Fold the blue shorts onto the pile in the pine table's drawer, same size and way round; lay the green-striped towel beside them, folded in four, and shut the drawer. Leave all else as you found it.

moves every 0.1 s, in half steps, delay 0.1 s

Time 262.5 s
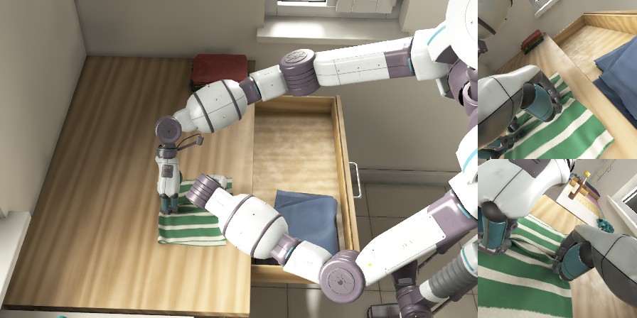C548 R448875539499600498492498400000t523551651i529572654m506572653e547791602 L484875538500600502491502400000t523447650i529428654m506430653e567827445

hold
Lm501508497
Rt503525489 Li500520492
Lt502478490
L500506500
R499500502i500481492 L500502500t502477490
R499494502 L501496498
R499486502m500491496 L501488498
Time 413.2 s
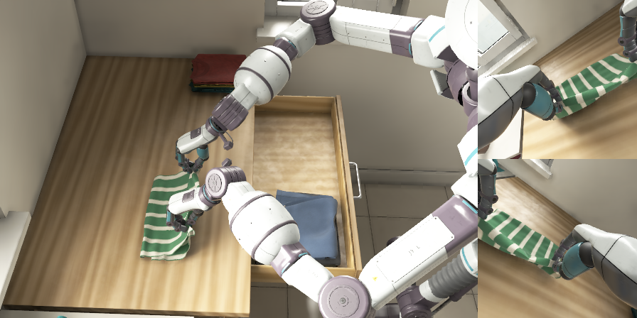C548 R465854560501600500400501503000t523553651i531570654m506565652e565774645 L463854506501600500600499497000t523447651i530428654m506434652e560803412

R529524502499500493500e508506507 L528524499499500493500
R530524500499500493500 L530524500499500493500
R530522500499500493500 L529522502499500493500e506502494
R528522499500500491500 L529522502500500491500
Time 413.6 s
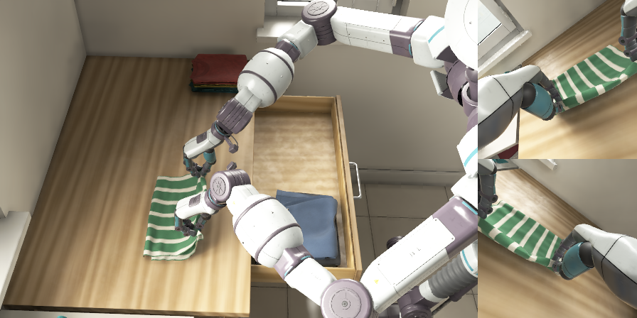C548 R472859560506600500400506503000t523554651i531570654m506565652e567776647 L469859506506600500600494497000t523447651i530428654m506434652e562805411

R528522499500500491500 L526522498500500491500m501504498
R525522500499500493500 L526522498499500493500
R527522501499500493500 L525522500499500493500
R524518502499500493500 L524518502499500493500
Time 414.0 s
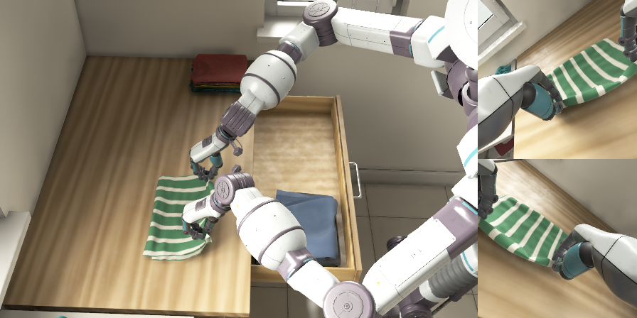C548 R477864560512599500401512503000t523554651i531570654m506565652e568777647 L475863506512599500599488497000t523447651i530428654m506434652e563806410

R524518502 L523518499499500493500
R522516501500500496500 L523518499499500493500
R522516498499500493500 L521516500
R519514499 L520514502500500496500
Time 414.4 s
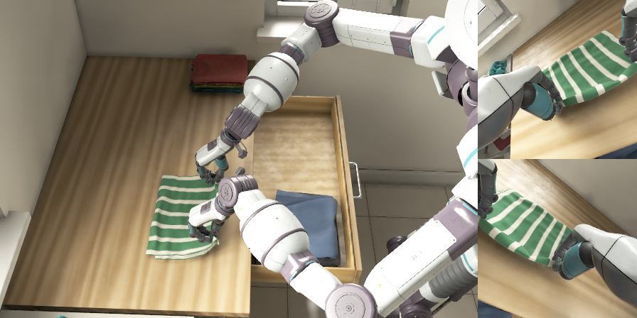C548 R483868560515599499401515503000t523554651i531570654m506565652e570779648 L480867506516599499599484497000t523447651i530428654m507434652e565808410

R519516499500500496500e502498501 L516514500500500496500
R518514501500500496500 L516514500500500496500
R514510499500500496500 L514512499500500496500
R513512501500500496500 L514512499500500496500
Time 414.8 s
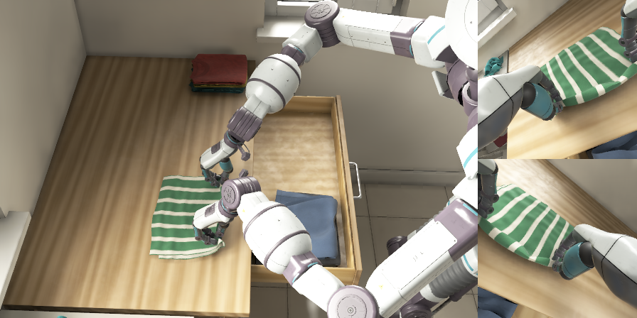C548 R486870560519598499402519503000t523554650i531570654m506565652e570779649 L484870506519598500598481497000t523447651i530428654m507434652e566809409

R509508500 L509506500
hold
hold
L500500500
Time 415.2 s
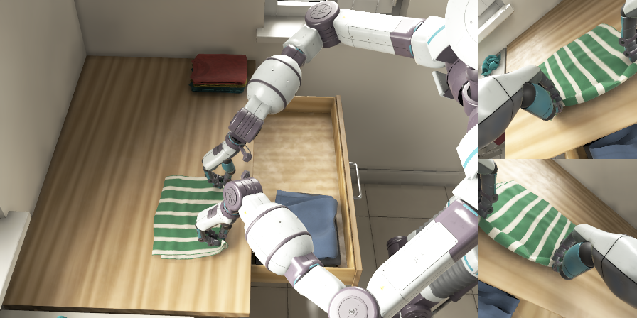C548 R488872560521598499402521503000t523554650i531570654m506565652e570779649 L486871506521598500598479497000t523447651i530428654m507434652e567809409

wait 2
R503500499500500504500 L503502499499500506500
R504502500500500512500 L504502500500500512500
R509502500501500519500 L509502500500500516500
R510502499502500522500 L509500500500500521500e519508478
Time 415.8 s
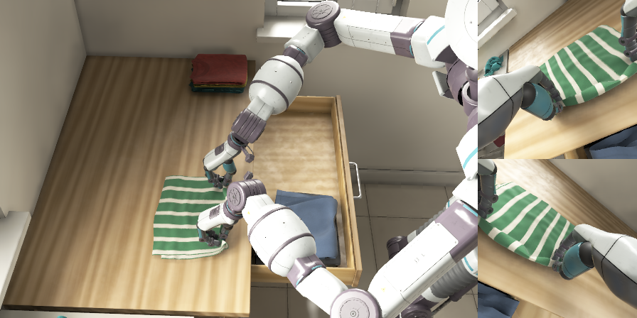C548 R489872560516599500401516503000t523554650i531570654m506565652e571780650 L486872506516599500599484497000t523447651i530428654m507434652e568810408

R512504500501500523500 L512504500501500523500e522510476
R512506500501500523500 L512508500500500525500
R512504500500500525500 L512506500501500523500
R512504500501500523500 L511504501501500523500
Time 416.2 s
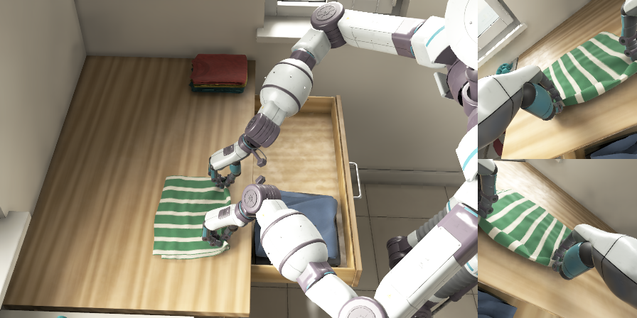C548 R490873560500600500400500503000t523554651i531570654m506565652e576783653 L487872506500600500600500497000t523447651i530428654m507434652e572812404

R509506500500500521500e518514508 L508504498500500521500
R507504499500500516500 L507504499500500516500
R506502501t501516494i499485495m501498499 L507504499501500510500t501482493i500516494m500502499
R509502500t500502499i499495498m500503501 L509502500t499497499i500507498m499497501
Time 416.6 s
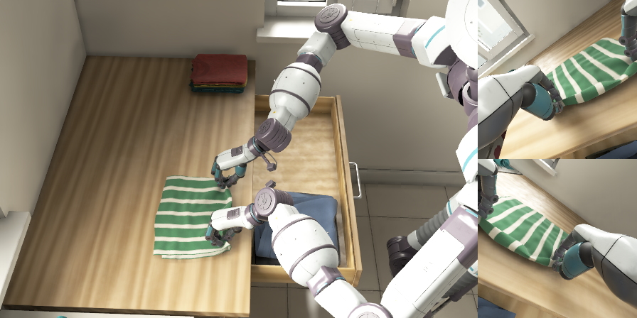C548 R491873560487599500401487503000t523553651i531570654m506565652e580786655 L488873506487599500599513497000t523447651i530428654m507434652e577815402

R507500499t499490502i499504500m500509502 L509500500t498510501i500499500m499492502
R507500499t499491502i499502500m500506502 L507500499t498510502i499500500m500494502
R507500499t499487502i500506501m500507501 L509500500t498513502i500495501m500493502
R507498499t500494501i500503501m500503501 L507498499t499506501i500497501m500498501
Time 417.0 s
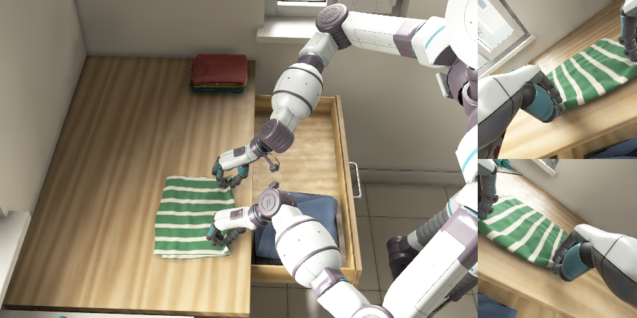C548 R493873560486599500401486503007t522545653i530572654m506572654e581786655 L490873506486599501599514497008t522455653i530428654m506427654e578816401

R509500500t500494500i500505500m500505500 L507500499t500505500i500495500m500495500
R509500500t500499500i500502500m500502500 L507500499t501500500i500499500m500499500
R509500500t500496500i500505500m500504500 L509498500t500503500i500496500m500496500
R507498499t500498500i500502500m500502500 L509498500t500501500i500498500m500499500
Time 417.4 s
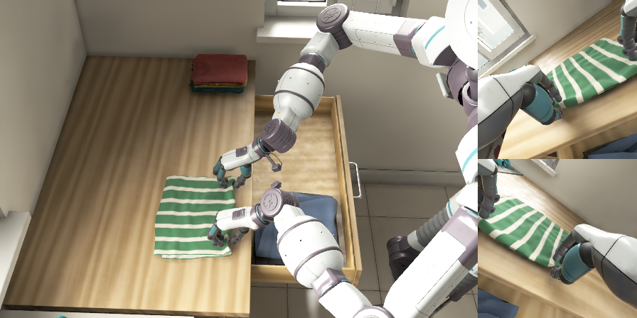C548 R494873560486599500401486503018t521539653i530577654m506577654e582787656 L492873506486599501599514497017t521461653i530423655m506423654e579816401

R509498500t500495500i500505500m500505500 L509500500t500505500i500495500m500496500
R509498500t500498500i500502500m500502500 L507500499t500501500i500499500m500499500
R508500502t500496500i500504500m500504500 L507498499t500504500i500497500m500496500
R506500501t500498500i500502500m500502500 L507498499t500501500i500499500m500499500
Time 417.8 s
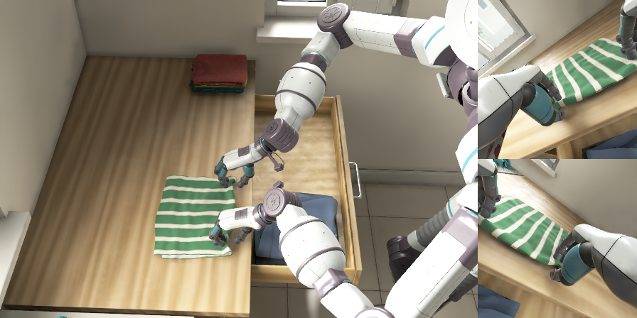C548 R496873560486599500401486503026t521535653i530581654m506581654e583787657 L493873506486599501599514497024t521464653i530420655m506420654e580817400

R507500499t500495500i500505500m500505500 L509500500t500505500i500496500m500496500e497494496
R507498499t500498500i500502500m500502500 L508500502t500501500i500499500m500499500e496494495
R504492500t500496500i500504500m500504500 L504494500t500504500i500496500m500496500e496496498
R500484500t500493500i500506500m500506500 L500490500t500506500i500494500m500494500
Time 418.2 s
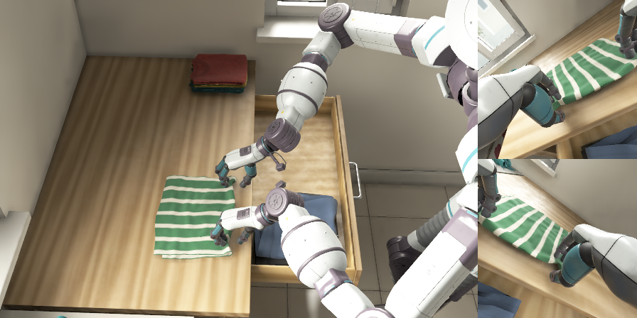C548 R498873560487599500401487503034t521531653i530585654m506585654e583787657 L495872506486599501599514497030t521467653i530417655m506417654e580816399

R495476497t500490500i500509500m500509500 L498484499t500510500i500491500m500490500
R492472498t500489500i500510500m500511500e493484501 L497484501t500511500i500490500m500489500
R489470499i500507500e490482501 L497482501t500510500i500490500m500491500
R484468500m500504500e490480501 L497480501498502499500i500494500
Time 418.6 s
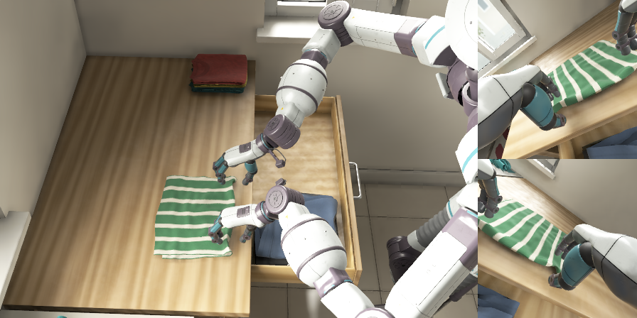C548 R497868560486599500401486503056t521520653i530596654m506597654e583785658 L495869506486599501599514497053t521478653i530406655m506405655e579815399

R479472500501490498500 L497478501499512497500
R470468500502478496500 L495474502498524495500m500499500
R469474499501470494500 L493474501498530495500
R465476497502468492500 L495476502499532493500
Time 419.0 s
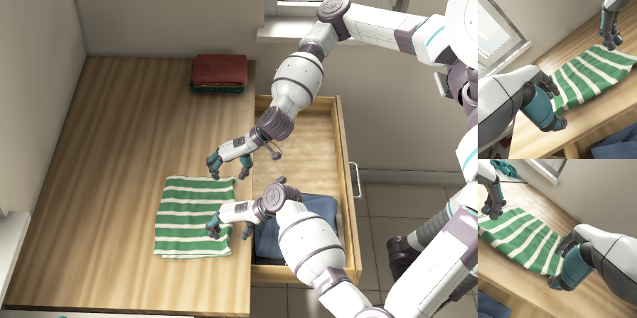C548 R492862560488599500401488494061t521518653i530598654m506599654e581780658 L494865506488599501598512486061t521483653i530402655m506402655e578812397

R463480498502468492500 L492476502499534493500
R461482497501468494500 L492476502499534493500e481454480
R462488499499470493500 L490478501499530493500
R463490498499472493500e476464489 L489480503499528493500
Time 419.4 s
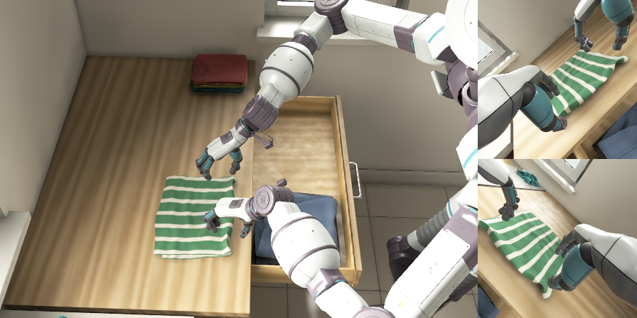C548 R485858559493600500404493471061t521518653i530598654m506599654e578773658 L493860507493600501593507464061t521483653i530402655m506401655e575804393

R464490499500474496500e472466485 L488484505498526495500
R468492496500478496500 L488484505498524495500
R473500499500480496500 L490492506498522495500
R476496498499484497500 L488494505500518496500
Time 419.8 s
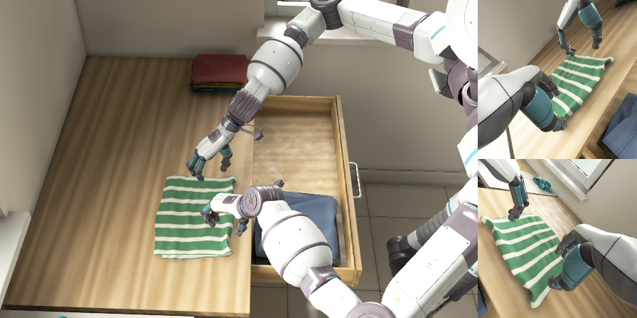C548 R478857558498600499411497455061t521518653i530598654m506599654e573767656 L491857508497600501585503448061t521483653i530402655m506401655e571797392

L494496503
hold
R502500501500500500500
hold
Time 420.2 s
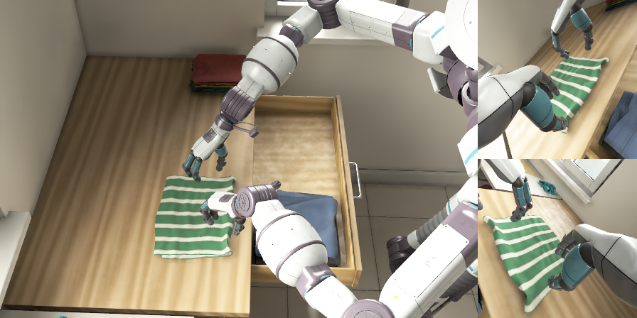C548 R476857558498600499413498450061t521518653i530598654m506599654e571765654 L490857508499600501582502443061t521483653i530402655m506401655e569795392

hold
R493500496500494500500t501497500i500503500m500502500 L497502505500506500500t500502500i500497500m500497500
R487500495501490498500 L497500510500510500500
R482500492501486498500m500502500 L497500514500514500500m500498500
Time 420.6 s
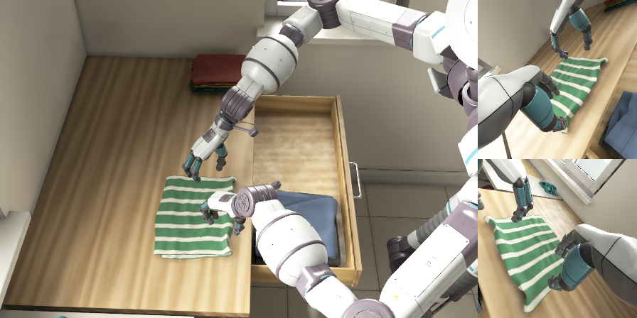C548 R475856558498600499415498448063t521516653i530600654m506600654e571765654 L490857509499600501581502441064t521484653i530400655m506400655e569795392

R480500491500484500500t500499500 L498500517500516500500
R478500490499482502500 L497500519500520500500
R476500489500480500500 L497500519500520500500
R473500487500478500500e474488477 L496502520500522500500
